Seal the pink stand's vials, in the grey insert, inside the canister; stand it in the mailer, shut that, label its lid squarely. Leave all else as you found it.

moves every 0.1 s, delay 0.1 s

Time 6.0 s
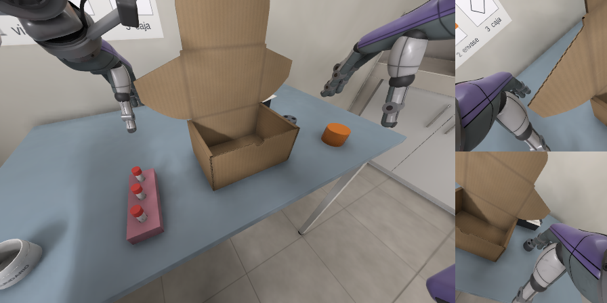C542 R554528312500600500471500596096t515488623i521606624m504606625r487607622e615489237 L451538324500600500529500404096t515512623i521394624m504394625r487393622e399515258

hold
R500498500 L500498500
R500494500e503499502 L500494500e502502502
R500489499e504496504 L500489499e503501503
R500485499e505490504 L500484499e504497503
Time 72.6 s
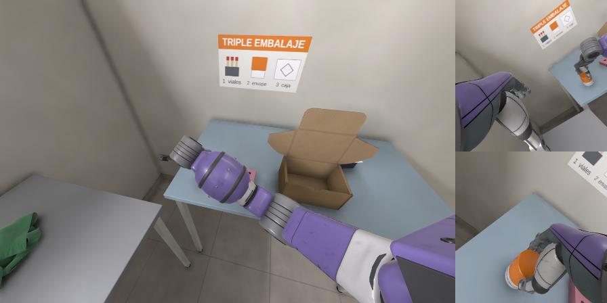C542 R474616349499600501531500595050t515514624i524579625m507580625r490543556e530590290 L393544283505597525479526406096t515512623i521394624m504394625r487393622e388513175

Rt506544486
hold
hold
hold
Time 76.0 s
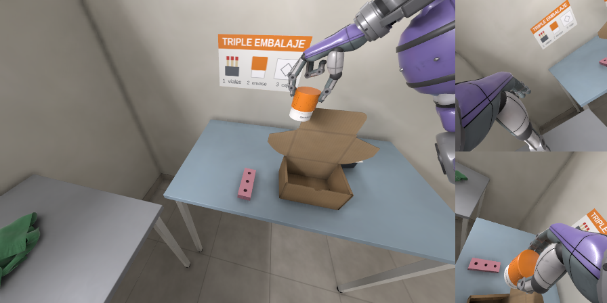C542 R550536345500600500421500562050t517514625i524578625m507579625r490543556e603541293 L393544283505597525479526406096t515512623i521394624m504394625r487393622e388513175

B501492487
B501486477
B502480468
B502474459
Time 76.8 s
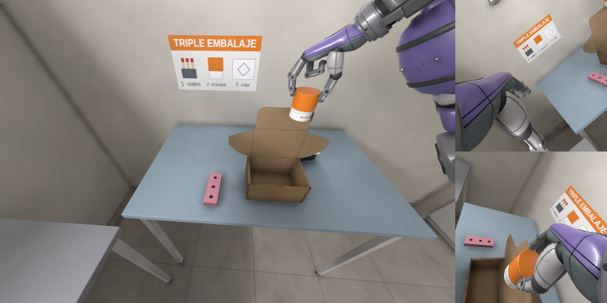C542 R550537345500600500421500562050t516514625i524578625m507579625r490543556e603541293 L393544283506597525479526406096t515512623i521394624m504394625r487393622e388513175

B502462439
B502463440
B502464441
B502466445
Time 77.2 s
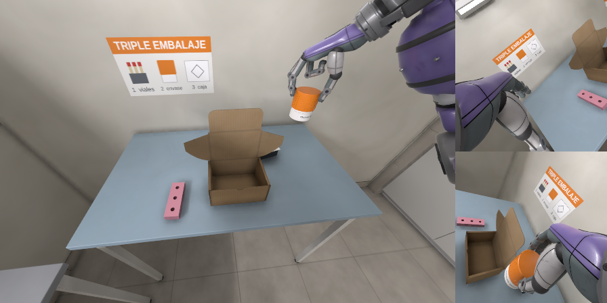C542 R550537345500600500421500562050t515514625i524578625m507580626r490543556e600541294 L393544283505597525479526406096t515512623i521394624m504394625r487393622e387513172

B503469450
B503474458
B502479465
B501484475
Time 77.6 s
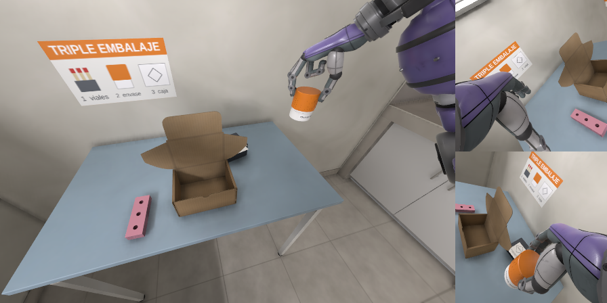C542 R550537345500600500421500562050t515514625i524578625m507580626r490543556e601541294 L393544282505597525479525406096t515512623i521394624m504394625r487393622e387513173

B501490483
hold
hold
hold
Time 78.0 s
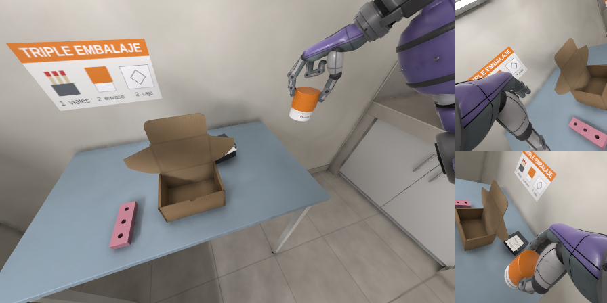C542 R550537345500600500421500562050t515514625i524578625m507580626r490543556e603541293 L393544282505597525479526406096t515512623i521394624m504394625r487393622e388513175

hold
hold
hold
hold
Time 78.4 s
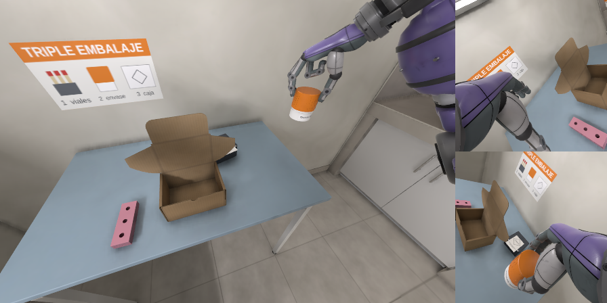C542 R550537345500600500421500562050t515514625i524578625m507580626r490543556e603541293 L393544283505597525479526406096t515512623i521394624m504394625r487393622e388513175

Rt505544485
hold
hold
hold
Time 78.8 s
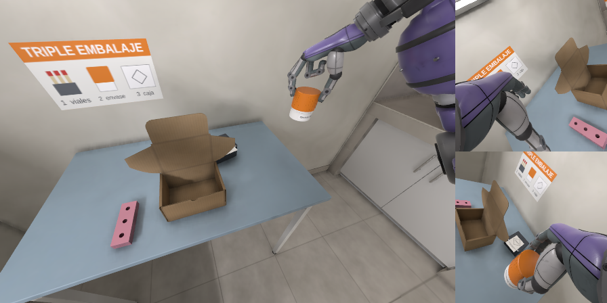C542 R550537345500600500421500562050t516514625i524579625m507580626r490543556e603541293 L393544283505597525479526406096t515512623i521394624m504394625r487393622e388513175

hold
Li499500500m500507500r500502500
Li497500500m500533494r500520501
Li495500500m501556473r501552487
Li495500500m502552457r502563457
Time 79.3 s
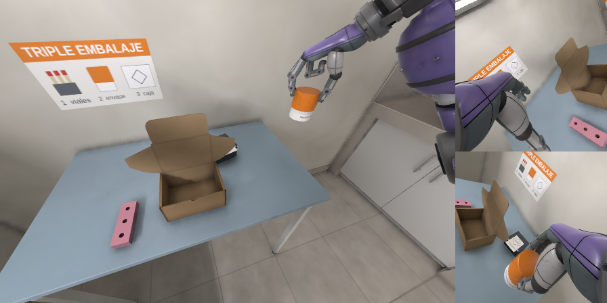C542 R550537345500600500421500562050t516514625i524579625m507580626r490543556e603541293 L393544283505597525479526406086t515512623i518394624m504427618r488417622e388513175

Lm502529460r502543447
Lr502515460
Lm501503491r501502486
Lm500500494r500500494
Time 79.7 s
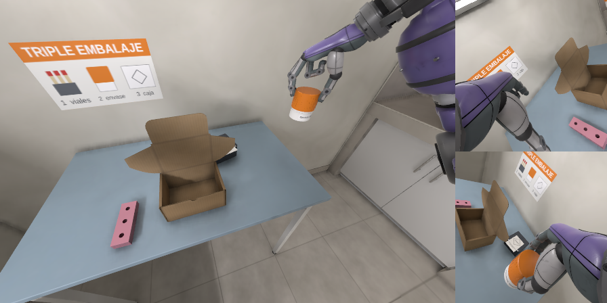C542 R550537345500600500421500562050t516514625i524579625m507580626r490543556e603541293 L393544283505597525479526406072t515512623i515395624m506456578r490460569e388513175

Lm500500496
hold
hold
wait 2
R491505496501495500500 L507506505499500497500t500499500i500501500
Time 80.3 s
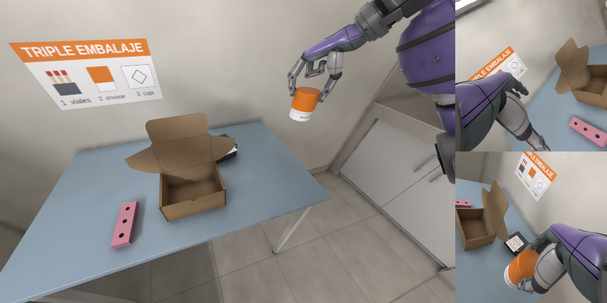C542 R550537345500600500421500562050t516514625i524579625m507580626r490543556e603541293 L393544283505597525479526406072t515512623i515395624m506456575r490460566e388513175

R481510492503488501500 L516513510497500493500t500497501i500502501
R469517488505481502500 L524521517495501488500
R462520485507475503500 L530525521494501485500t500497501i500503501
R458523484508471503500 L534529523493500483500
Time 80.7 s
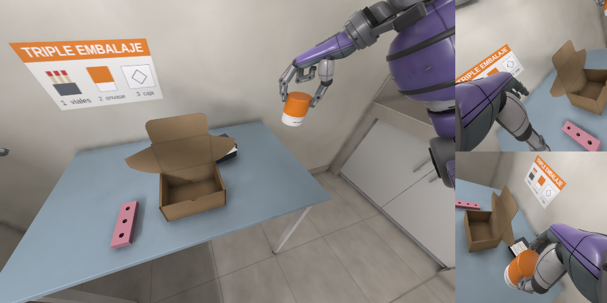C542 R541542342498600505411496545050t516514625i524579625m507580626r490543556e602546294 L401550287517596520481523405069t515510624i515396624m506456575r490460566e383517183

R459522484508470503500 L536530524493500483500t500496501
R459523483509469503500 L538532525493500482500t500496501i500505501
R460522484509468503500 L538532525493501482500t500487503i500514503m500500498r500500498
R461521485508469503500 L536531524493501482500t500497499i500503500m500500499r501500500
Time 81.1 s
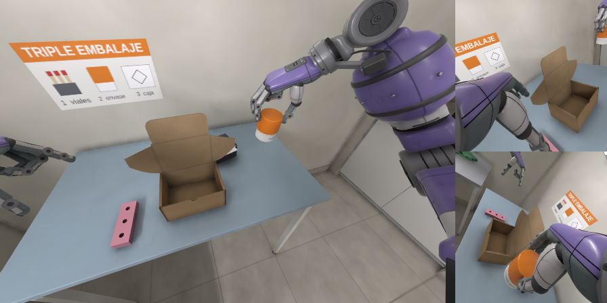C542 R524551335490598515401489502050t516514625i524579625m507580626r490543556e595555297 L417562297541591510486517403062t515506625i515401626m506456575r490460566e378534198

R462521485508469502500 L537531525493500482500t500489502i500512502m500500498r500500499
R463521485509469503500 L538532525493500482500t500507498i500495498m500500501r500500501
R464520486509469503500 L538532524493500483500t500501499i500500499
R464521486508469503500 L536532523493501483500t500504498i500496498
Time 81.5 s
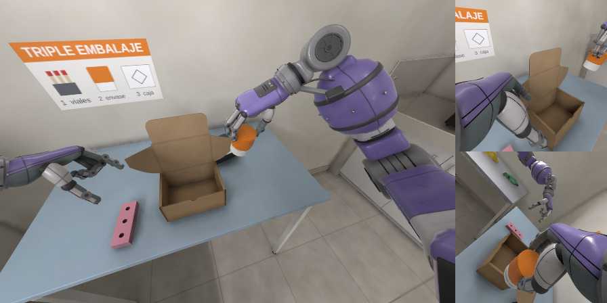C542 R506561329477595520413489452050t516514625i524579625m507580626r490543556e583562302 L435576308565576500488509401055t515502625i515407626m506456574r490460566e379553213

R463521486508469503500 L534530522493500484500t500499499i500501499e514533529
R462521486508469503500 L528524518495500487500t500498500e512525523
R461521485509468503500 L522517514497500490500t500488501i500513501m500500499r500500499
R460522485509469502500 L511510507t500498500i500500501m500500501r500500501
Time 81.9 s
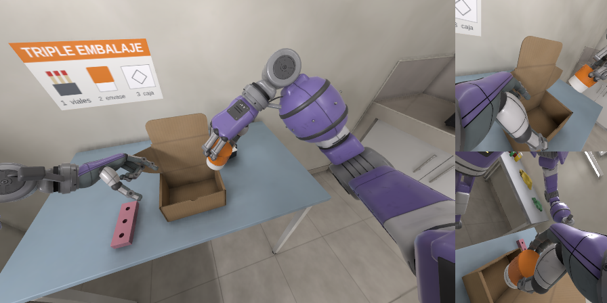C542 R492568324466592518438492422050t516514625i524579625m507580626r490543556e569567306 L447585315578563493489504401053t515500625i515408625m506456574r490460566e385565223

R459522485509469503500 Li500498500m500500501r500500501
R458523485509470503500 Lm500500501r500500501
R460522485508473503500e463498505
R466518488506478502500e473492506 Lm500500499
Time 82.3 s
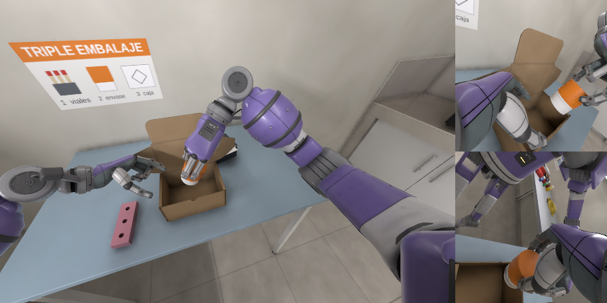C542 R472579316454588511482503402050t516514625i524579625m507580626r490543556e552569308 L449587316579560493489504401051t515498625i515408625m506456575r490460567e385565224

R476513492505485501500e481492504
R487508495503491501500
Rt503543486m499478493
hold
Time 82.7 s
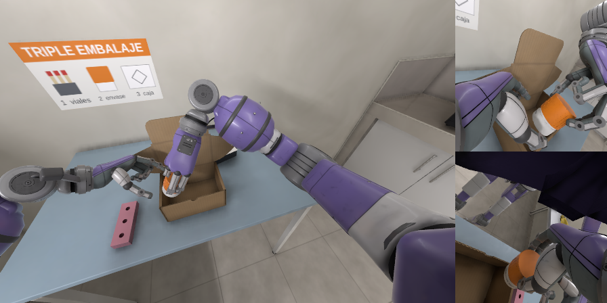C542 R465583314452587508497507400050t516514625i524579625m507580626r490543556e546567310 L449587316579561493489504401051t515499625i515408625m506456574r490460567e385565224

hold
hold
hold
L505504500t500496500i500505500
L511508499
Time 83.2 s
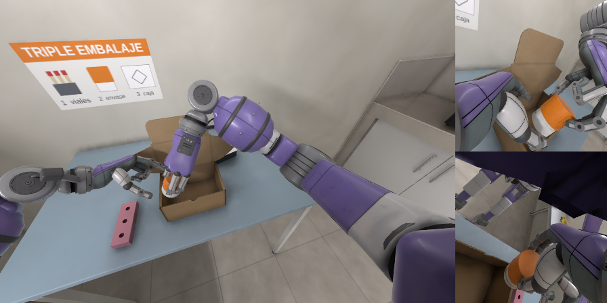C542 R465582314452587508497507400050t516514625i524579625m507580625r490543556e546567310 L449587316579561494489504401051t515498625i515408625m506456574r490460567e385566224

L515511498t500496500i500505500
L515511498t500496500i500504500
L515512498t499500500i500501500
L514510499t500490500i500511500m500500499r500500498
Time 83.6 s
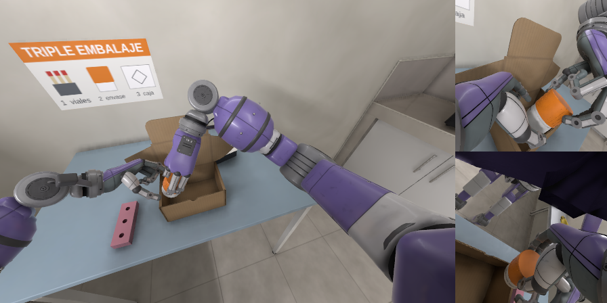C542 R466582314452587508497507400050t516514625i524579625m507580625r490543556e546567310 L455592315579561493489504401043t515493625i515415625m506456574r490460567e387568225

L509506499t500499500i500501500m500500501r500500499
Lt500493500i500508500m500500499
Lt500502500i500496500m500500501r500500501
Lt500499500i500499500
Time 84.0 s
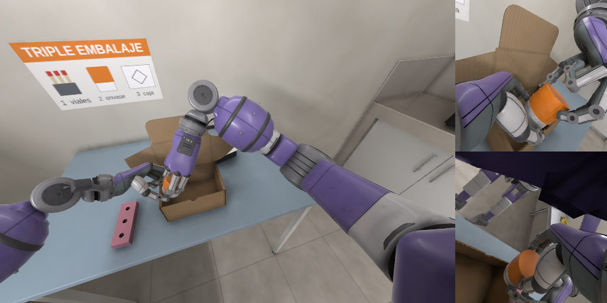C542 R466582314452587508497507400050t516514625i524579625m507580625r490543556e546567310 L458594315579561494489504401036t515489625i515419626m506456574r490460565e388569225

Lt500497500i500499500
Li500499500
Lt500496500
Lt500496500
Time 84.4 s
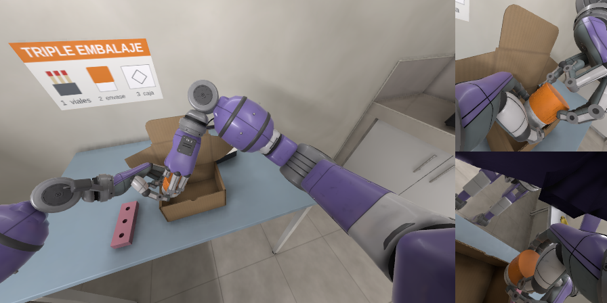C542 R466582314452587508497507400050t516514625i524579625m507580625r490543556e546567310 L458594315579561493489504401034t515486625i515416626m506456575r490460566e388569225

hold
Lt500495499i500506500m500500499
Lt501480496i502521497m500500497r500500497
Lt503466490i504535491
Rt502544486 Lt503462488i504538489m500500497r500500497
Lt503460487i504540488m500500497r500500497
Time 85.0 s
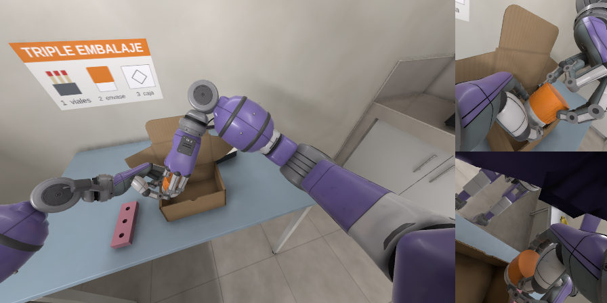C542 R466582314452587508497507400050t516514625i524579625m507580626r490543556e546567310 L458594315579561493489504401030t515483624i516420625m506456572r490460564e388569225

Lt504460486m500500497r500500497
Lm500500497
Lm500500497r500499497
hold
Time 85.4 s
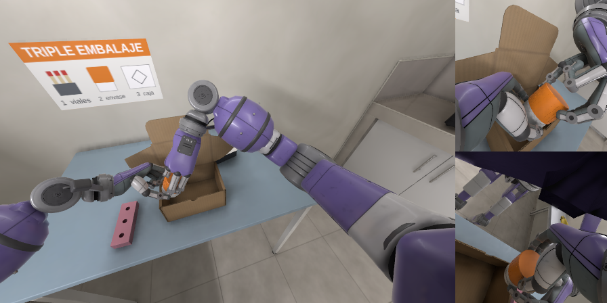C542 R466583314452587508497507400050t515514625i524579625m507580625r490543556e546567310 L458593315579561493489504401029t514483624i513420625m506456568r490459560e388569225

Lm500500497r500499497
L500501501499500500500
Lt504460486m500500497r500499498
hold
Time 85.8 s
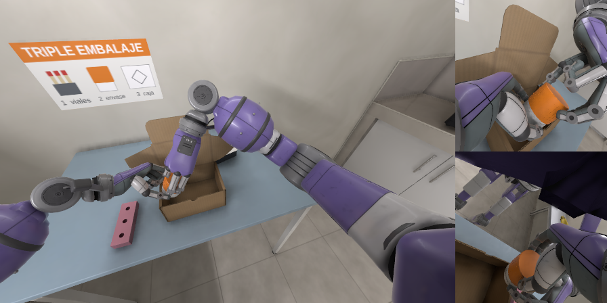C542 R466583314452587508497507400050t515514625i524578625m507580626r490543556e546567310 L458594315579560493489503401030t514483624i513420625m506456565r490458557e388570225

R500499499499502500500t503541488i497479496m499479494
R500499499494512501500t502536490i498481496m499482495 Lm500499499r500499499
R500499500487523502500t502532492i498483497m499484496
R501500500480536503500t501530493i498485497m500485496
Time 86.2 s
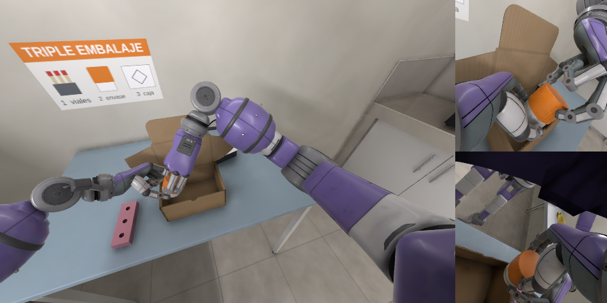C542 R465583314452588508481499402051t515513625i524578625m507580626r490543556e549570308 L458594315579560493489503401030t514483624i513420625m506456563r490457556e388570225

R501499500476544504500t501528494i498486498m500486496 L500500500
R501499499474548505500t501526495i498487498m500487497
R500499500474548505500t502525495
R500500500474548505500i498488498m500488497
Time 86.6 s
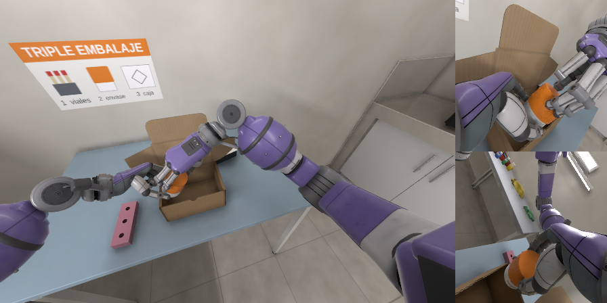C542 R465583314453588508428467439051t514513624i524578625m507580626r490543556e562581299 L458593315579560493489503401030t515483624i513420625m506455563r490457556e388569225

R501500500474548505500t502524496
R501499499474549505500
R500499499474548505500e501528467
R500499499474548505500t503524496i499489498
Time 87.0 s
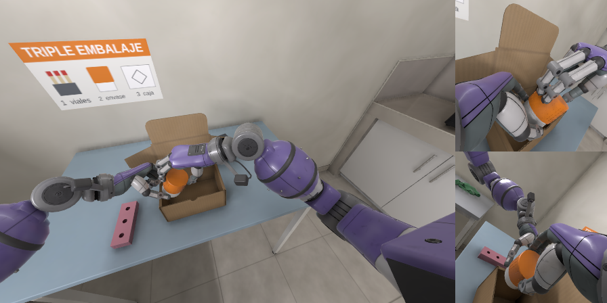C542 R465583314452588507415452521051t514513624i523578625m507580625r490543556e568590287 L458594315579560493489503401030t515483624i513420625m506455563r490457556e387569226

R500499500474548505500 Lt502460486
R500499500474549505500t504523496e452532464
R501499500474549504500e446523473
R501499500476544503500e458507494
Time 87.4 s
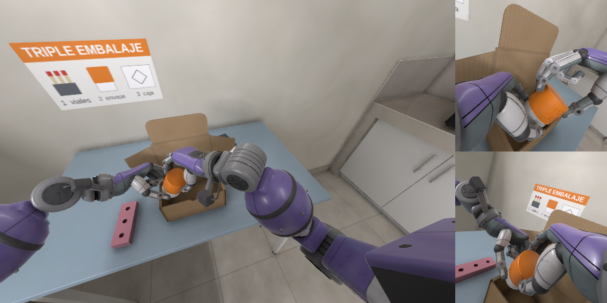C542 R465583314452587507448465578051t515513624i524578625m507580625r490543556e552602273 L458593315579560493489503401030t514483624i513420625m506455563r490457556e388569225

R500498500481537503500t502518498i499492499m500491498e472495511
R500499500489522501500t500506500i500497500m500497500e488492515
R500500500497507500500t499499500i500501500m500501500e500494512
R501500501501499499500t500499500i500501500m500501500
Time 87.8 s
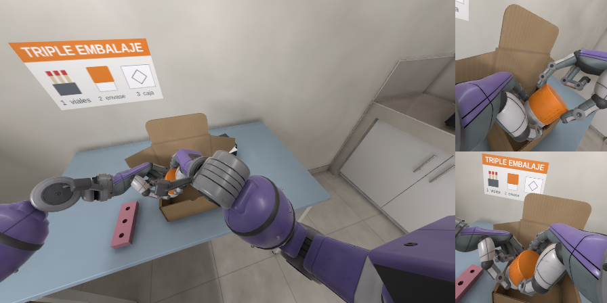C542 R465583314452587508478479595054t514512625i524579625m507581626r490543556e546600277 L458593315579560493489503401030t514482624i513420625m506455563r490457556e388569225

R501500500503495499500t500498500i500502500m500502500
R500499500507486498500t500498500i500502500m500502500
R500500500513476498500t500495500i500505500m500505500r500499501
R501500501519465497500t501493500i500508500m500507500r500499505
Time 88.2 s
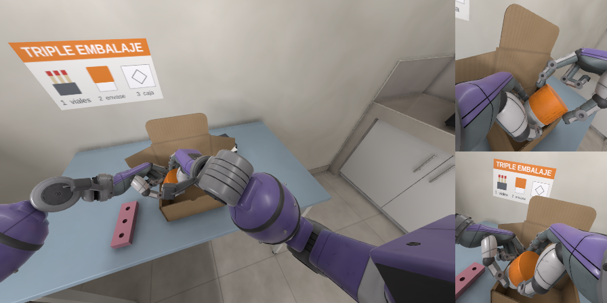C542 R465583314452587508460470587060t514508625i524582625m507584626r490543556e554599280 L458594315579560493489503401030t513482624i513420625m506455563r490457556e388569225

R501501500523457496500r500499505
R500500500525453496500t501498500r500499505
R500500500525453496500r500499505
R501500501524454496500m499500500r500499504
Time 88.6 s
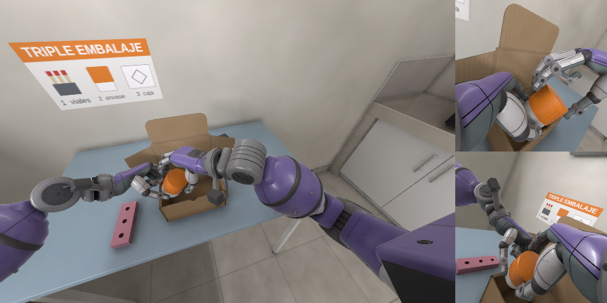C542 R465583314453588508418453532070t515504625i524589625m507589626r490541563e573585290 L458593315579561493489503401030t513482624i513420625m506455563r490457556e387569225

R501500501524456497500r500499503
R501499502524456497500
R500500501523456497500e483482521
R499499500524454496500
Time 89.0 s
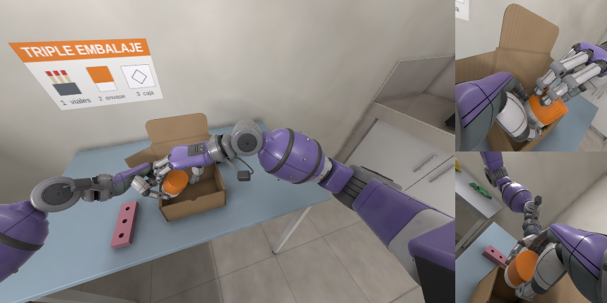C542 R465583314453588509417459462070t515504625i524589625m506589626r490540565e574572301 L458593315579561493489503401030t513482624i513420625m506455563r490457556e387569225

R499500500525453496500
R500499500526452496500
R500500500526452495500
R500500500524457495500
